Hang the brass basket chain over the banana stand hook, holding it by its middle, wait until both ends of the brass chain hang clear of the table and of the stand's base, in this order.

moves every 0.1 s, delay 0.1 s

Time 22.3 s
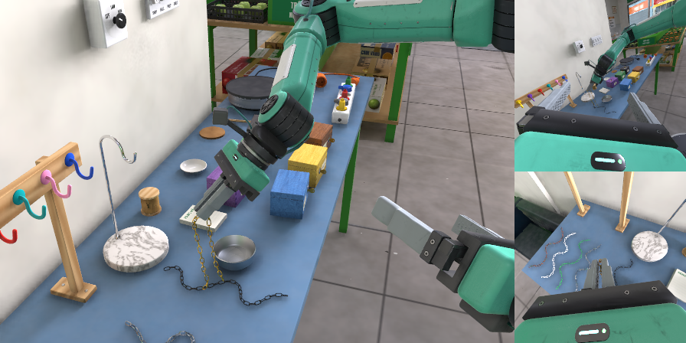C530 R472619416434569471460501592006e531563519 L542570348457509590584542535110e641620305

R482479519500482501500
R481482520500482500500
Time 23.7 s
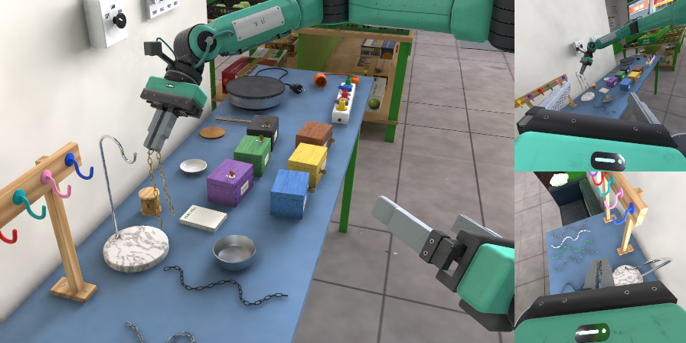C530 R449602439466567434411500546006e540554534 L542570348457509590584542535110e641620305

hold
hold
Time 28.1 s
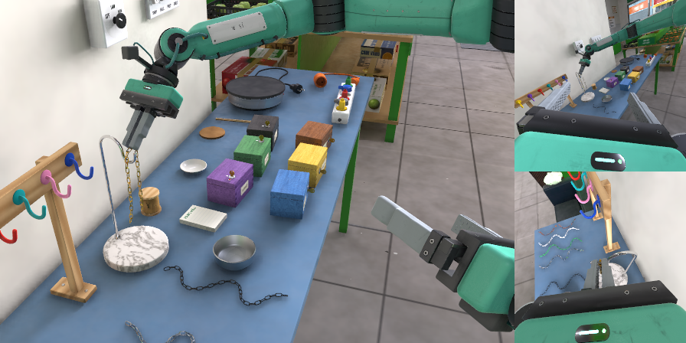C530 R436608452466567434411500546007e538559530 L542570348457509590584542535110e641620305

R503511503
R502506500
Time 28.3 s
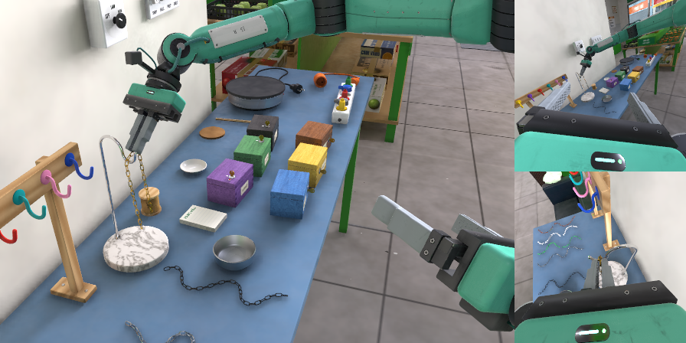C530 R437611453466567434411500546007e538560531 L542570348457509590584542535110e641620305

hold
hold
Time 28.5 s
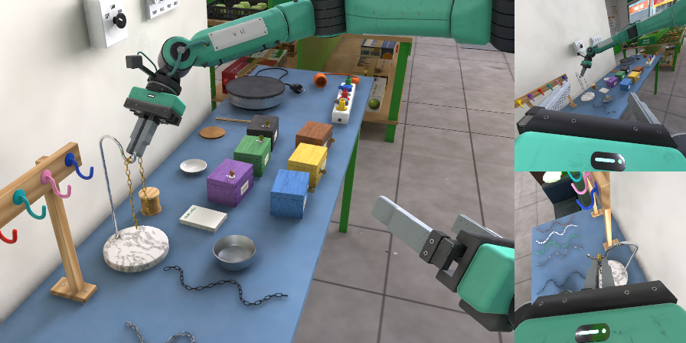C530 R437612452466567434411500546007e538560531 L542570348457509590584542535110e641620305

R502498500
hold
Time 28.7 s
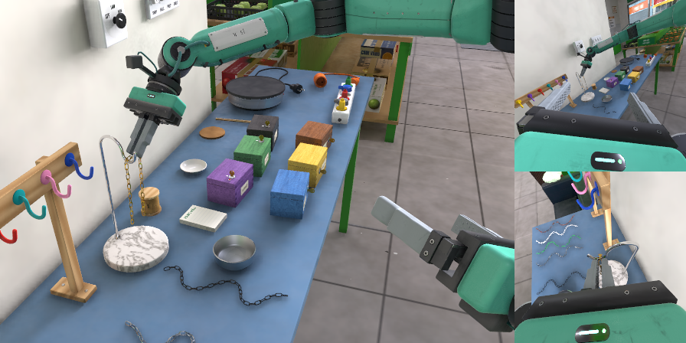C530 R437612452466567434411500546007e538560531 L542570348457509590584542535110e641620305

hold
hold
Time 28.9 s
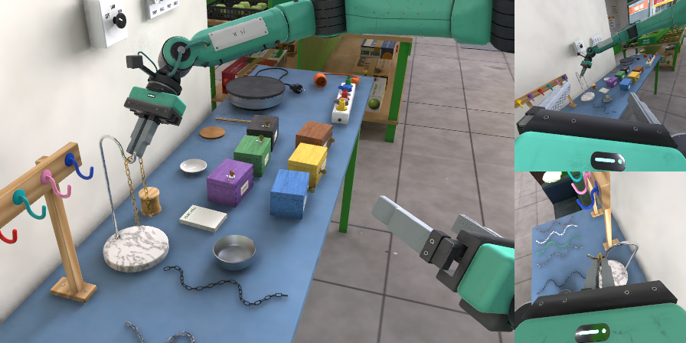C530 R437612452466567434411500546007e538560531 L542570348457509590584542535110e641620305

hold
hold
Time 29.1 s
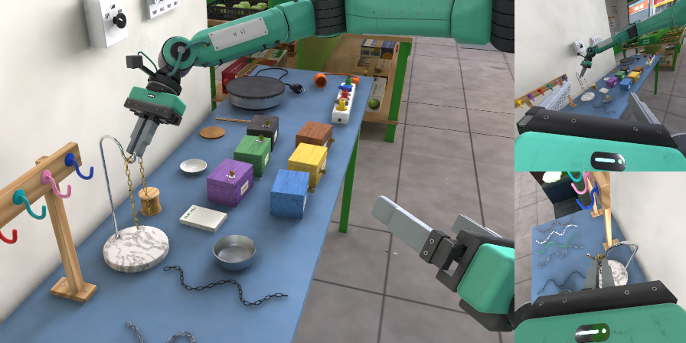C530 R437612452466567434411500546007e538560531 L542570348457509590584542535110e641620305

hold
hold
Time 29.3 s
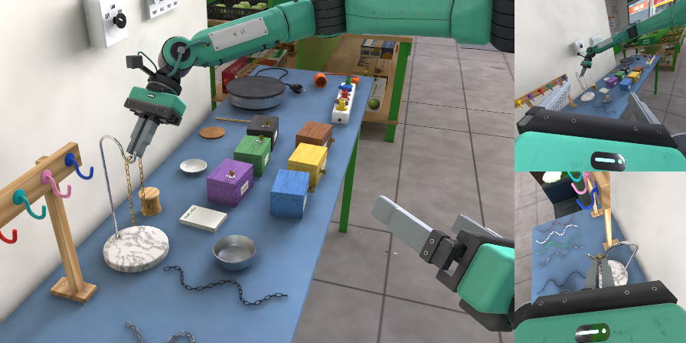C530 R437612452466567434411500546007e538560531 L542570348457509590584542535110e641620305

hold
hold
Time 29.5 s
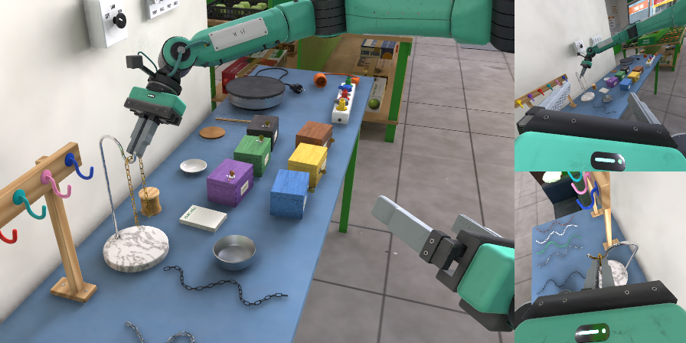C530 R437612452466567434411500546007e538560531 L542570348457509590584542535110e641620305

hold
hold
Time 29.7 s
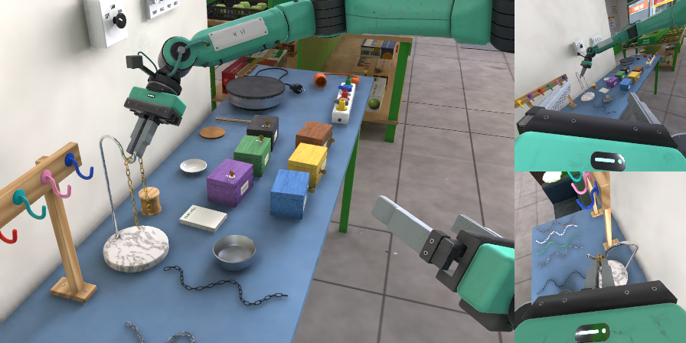C530 R437612452466567434411500546007e538560531 L542570348457509590584542535110e641620305

hold
hold
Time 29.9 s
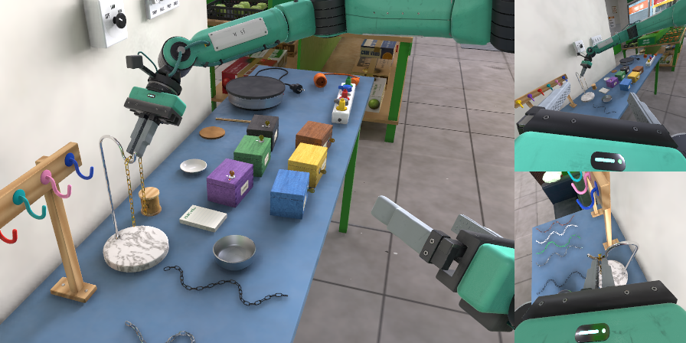C530 R437612452466567434411500546007e538560531 L542570348457509590584542535110e641620305

hold
hold
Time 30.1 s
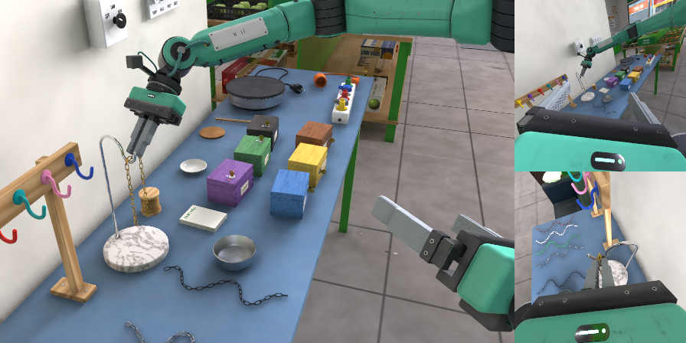C530 R437612452466567434411500546007e538560531 L542570348457509590584542535110e641620305

hold
hold
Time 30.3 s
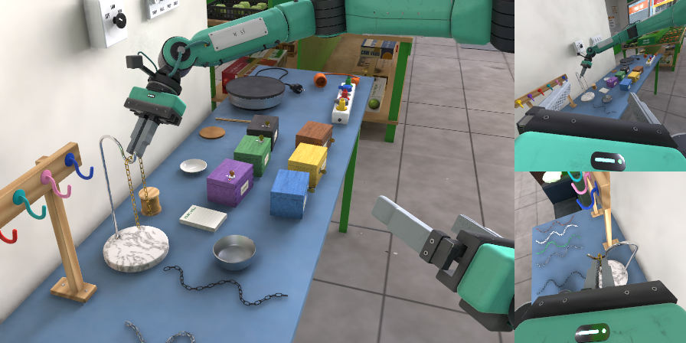C530 R437612452466567434411500546007e538560531 L542570348457509590584542535110e641620305

hold
hold
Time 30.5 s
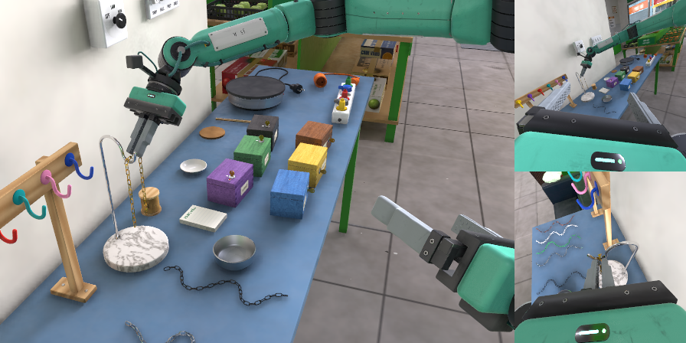C530 R437612452466567434411500546007e538560531 L542570348457509590584542535110e641620305

hold
hold
